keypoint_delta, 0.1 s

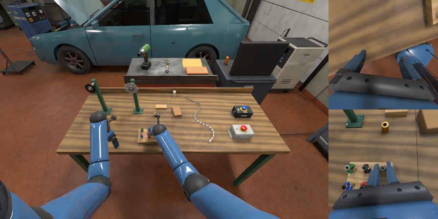R -54 767 571, -13 77 63, 97 -1 23, 21. L -329 751 463, 0 100 2, 84 2 -54, 94. Camera 822, 0 71 70, 100 0 0

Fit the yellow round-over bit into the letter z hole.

R500504500520501504480501495
